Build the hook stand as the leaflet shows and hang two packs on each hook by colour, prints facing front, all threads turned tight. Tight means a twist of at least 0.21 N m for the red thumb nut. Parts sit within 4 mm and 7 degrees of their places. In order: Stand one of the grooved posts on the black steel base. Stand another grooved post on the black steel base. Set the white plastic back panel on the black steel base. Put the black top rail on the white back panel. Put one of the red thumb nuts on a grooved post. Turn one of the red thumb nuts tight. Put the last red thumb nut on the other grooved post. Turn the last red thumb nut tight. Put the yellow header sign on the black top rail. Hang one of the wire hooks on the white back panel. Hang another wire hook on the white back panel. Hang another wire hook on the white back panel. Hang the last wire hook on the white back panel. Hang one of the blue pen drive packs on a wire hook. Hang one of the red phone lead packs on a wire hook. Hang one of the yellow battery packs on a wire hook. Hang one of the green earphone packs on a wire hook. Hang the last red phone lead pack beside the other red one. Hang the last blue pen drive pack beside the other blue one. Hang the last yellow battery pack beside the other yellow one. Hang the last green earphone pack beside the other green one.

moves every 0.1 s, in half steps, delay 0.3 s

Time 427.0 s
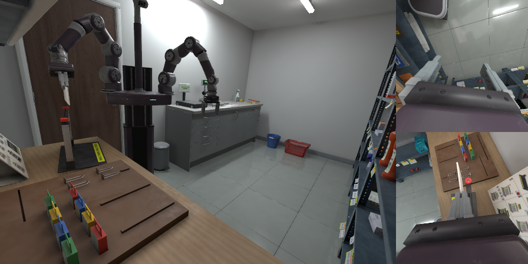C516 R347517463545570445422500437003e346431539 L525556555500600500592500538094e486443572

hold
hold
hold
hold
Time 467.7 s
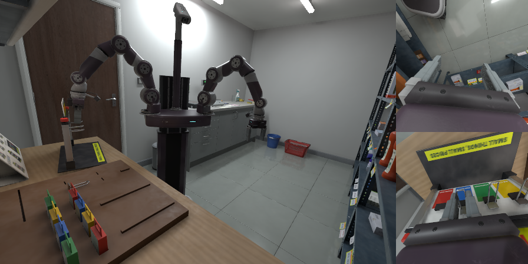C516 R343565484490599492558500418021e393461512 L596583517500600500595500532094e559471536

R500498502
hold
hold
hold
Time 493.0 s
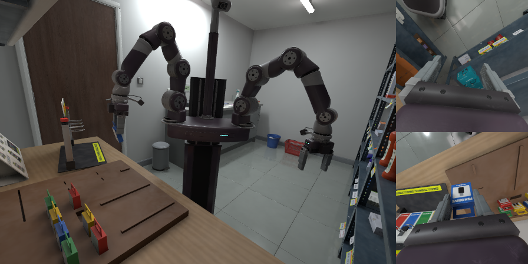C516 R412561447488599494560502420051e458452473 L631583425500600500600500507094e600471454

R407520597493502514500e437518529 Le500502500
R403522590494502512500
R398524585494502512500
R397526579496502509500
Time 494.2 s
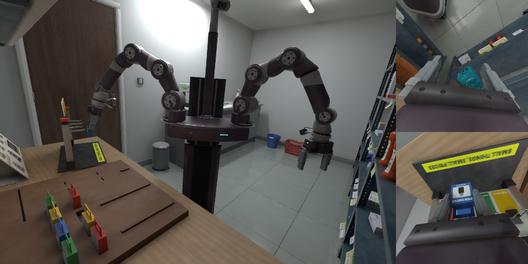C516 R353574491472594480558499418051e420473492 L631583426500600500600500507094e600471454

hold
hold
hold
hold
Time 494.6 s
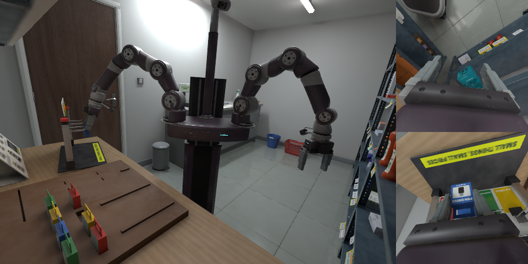C516 R351574490471594480557500418051e417475492 L631583425500600500600500507094e600471454

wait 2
R490498490498500502500
R480498482497500503500
R475498481
R473500481
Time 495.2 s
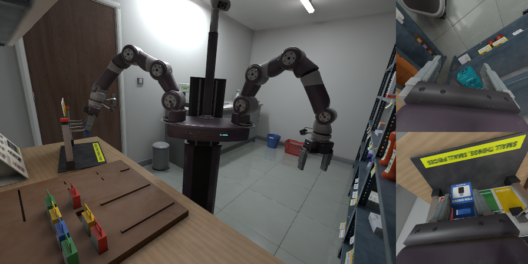C516 R350574490471594480557500418051e417475492 L631583426500600500600500507094e600471454

R473500481
R476500483
R478500484
R482500486
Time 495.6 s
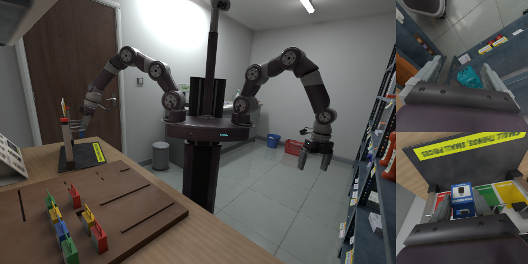C516 R345574486470593478557499418051e415477490 L631583426500600500600500507094e600471454

R490504492
R496502499
R500502500
hold
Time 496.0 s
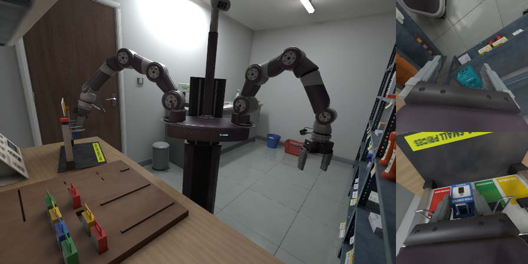C516 R340574482470593479557499418051e411480488 L631583425500600500600500507094e600471454

hold
hold
hold
R504498499
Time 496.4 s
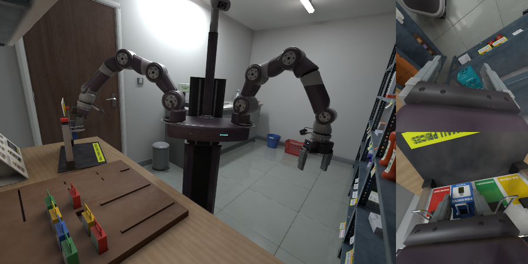C516 R339575482470593478557499418051e411481488 L631583425500600500600500507094e600471454

hold
R504498499
hold
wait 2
R500498500500500500510
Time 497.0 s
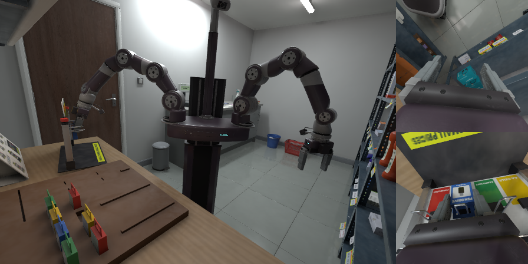C516 R340575482470593478557499418051e411480488 L631583425500600500600500507094e600471454

R500498500500500500508
R502498500
hold
hold
hold
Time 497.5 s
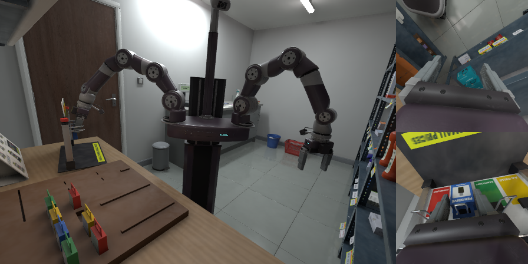C516 R340575482470593478557499418059e411480488 L631583425500600500600500507094e600471454

R512472508
R526446517
R551442527
R575450530500498500500
R592450510502496498500
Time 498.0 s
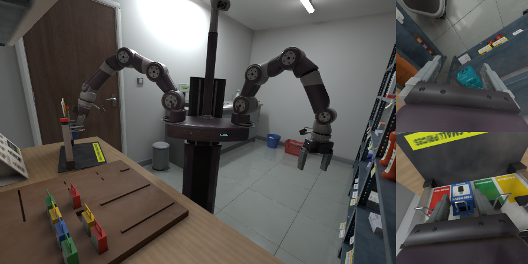C516 R341571483470593478557499418059e412479488 L631583425500600500600500507094e600471454

R600452479505494495500
R602460452508492492500
R600470434509490488500
R593482422509490486500
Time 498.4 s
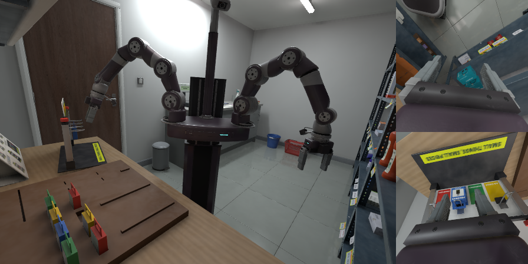C516 R361559485471593479559501419059e431463488 L631583426500600500600500507094e600471454

R584492409511492485500
R573504404511492485500
R563512398511492485500
R554518394511494485500
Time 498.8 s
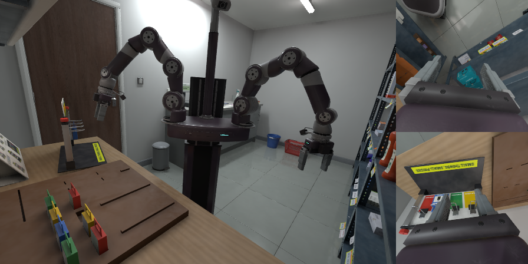C516 R379555472478596484564502423059e443457482 L631583425500600500600500507094e600471454

R550524392509494486500
R543530392507494486500
R539532391508494488500
R535536390504494491500
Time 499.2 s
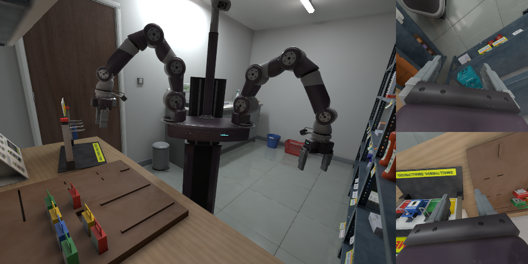C516 R394559447490599495568503426059e446456470 L631583425500600500600500507094e600471454

R532538388503496493500
R528540389499496496500
R526542389
R526542388492496502500
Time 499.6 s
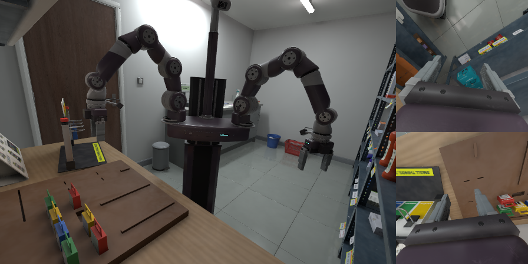C516 R401566426496600500570503429059e442460459 L631583425500600500600500507094e600471454

R524542388487496507500
R526544388479496515500
R525542394472496523500
R520530417471496525500
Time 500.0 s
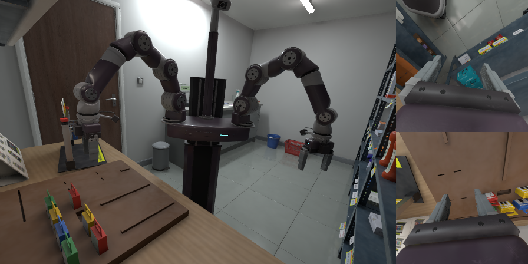C516 R407576398495600497572502431059e440471439 L631583425500600500600500507094e600471454

R517518439470498523500
R513508468479498515500
R506500490
hold
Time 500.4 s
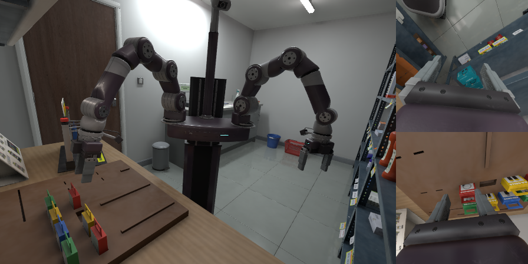C516 R412584379478595478573501432059e445477432 L631583425500600500600500507094e600471454

R500498500
R500502498
R494518493498500500500
R492534490
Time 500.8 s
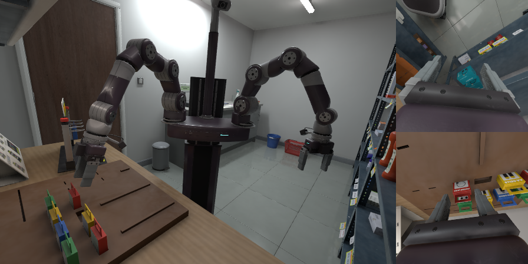C516 R412584378476594474574500432059e446477432 L631583425500600500600500507094e600471454

R489540488498500500500
R489536488
R490532490498500500500
R494536493498498500488
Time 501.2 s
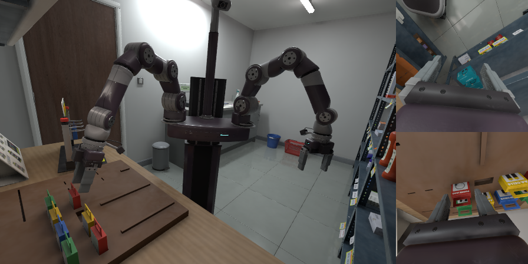C516 R411590375476593474574500433059e444483429 L631583425500600500600500507094e600471454

R495522495 L498498500
R500506500
hold
R502500500500500500494
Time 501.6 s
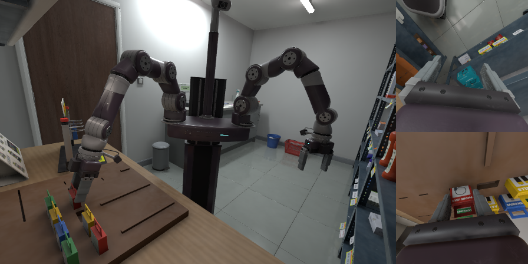C516 R409596374475593473574500433051e443488426 L631583425500600500600500507094e600471454

hold
hold
R502480500
R502454500
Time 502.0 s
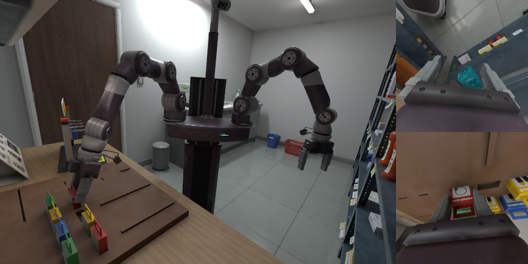C516 R409596374475593473574501433051e443489426 L631583426500600500600500507094e600471454

R502432502
R500420510501500496500
R494424544515502486500
R487432577527504475500
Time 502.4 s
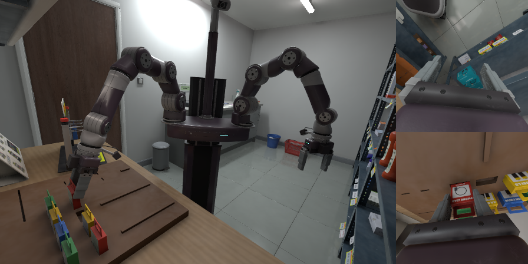C516 R409588373475593473574500433051e444482429 L631583425500600500600500507094e600471454

R486444600530504471500
R485454616532504470500
R485464622526504478500
R487472626519504485500
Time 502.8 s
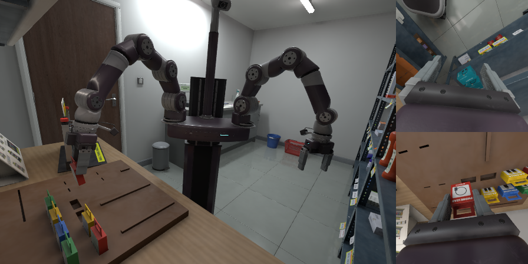C516 R407575385487598486573500432051e443473435 L631583425500600500600500507094e600471454

R488478628514504491500
R486484628509504496500
R483490625504504501500
R481494625501504504500
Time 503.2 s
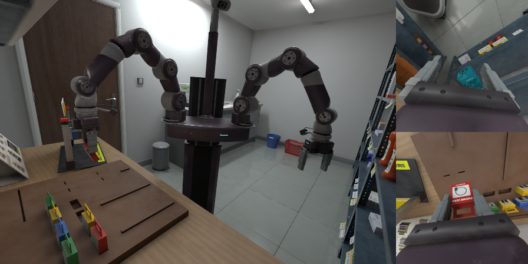C516 R403568415502600502571501429051e439465449 L631583425500600500600500507094e600471454

R479498624497504507500
R474502623496506509500
R470504620492506512500
R465506619491504514500
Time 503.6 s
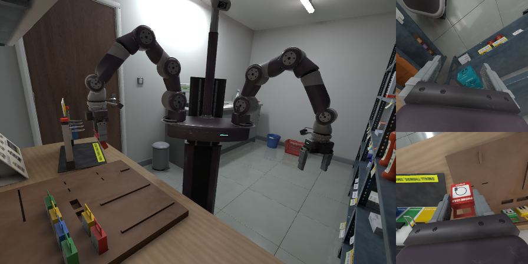C516 R399567438500600502569501428051e439461460 L631583425500600500600500507094e600471454

R456506614491504514500
R449510612489506515500
R442510607489506515500
R432512606489506517500
